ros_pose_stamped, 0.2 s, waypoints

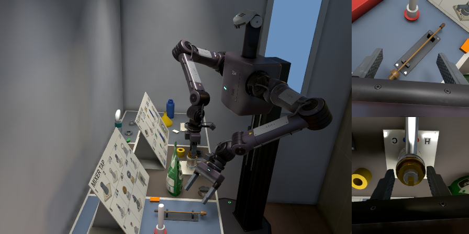R 346 99 102, 0 0 -100, 20 98 0, 52. L 445 416 108, 66 26 -70, 37 -93 0, 90. Base. Camera 814 1282 860, -27 -87 -41, -96 28 4
right_pose: {position: {x: 0.3463, y: 0.0994, z: 0.1023}, orientation: {x: -0.098, y: -0.995, z: -0.002, w: 0.001}}
right_gripper: {position: 0.0516}
left_pose: {position: {x: 0.4446, y: 0.4156, z: 0.1083}, orientation: {x: -0.906, y: -0.175, z: -0.378, w: 0.073}}
left_gripper: {position: 0.0904}
base: {forward: 0.0000, left: 0.0000, turn_left: 0.000}

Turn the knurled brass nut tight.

right_pose: {position: {x: 0.3468, y: 0.0997, z: 0.1023}, orientation: {x: -0.102, y: -0.995, z: 0.001, w: 0.003}}
right_gripper: {position: 0.0359}
left_pose: {position: {x: 0.4445, y: 0.4152, z: 0.1090}, orientation: {x: -0.908, y: -0.172, z: -0.377, w: 0.069}}
base: {forward: -0.0001, left: 0.0002, turn_left: 0.000}
